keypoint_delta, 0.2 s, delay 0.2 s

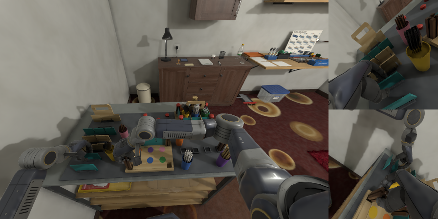R -175 540 248, 1 100 0, -100 1 -5, 19, tips 15 28 124, 24 62 125, 6 62 126, -10 43 56, -22 41 51. L -395 580 291, 0 100 0, 5 0 -100, 23, tips 15 -28 124, 24 -65 125, 6 -66 125, -10 -40 66, -22 -40 59. Base. Camera 646, 0 67 74, 100 0 0

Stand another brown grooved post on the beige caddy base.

R500504499488499501517499503t502514496i499493498m499493497r500500500l500500500 L500500500500500505501500496t500500500i500500500m500501500r500500500l501500500
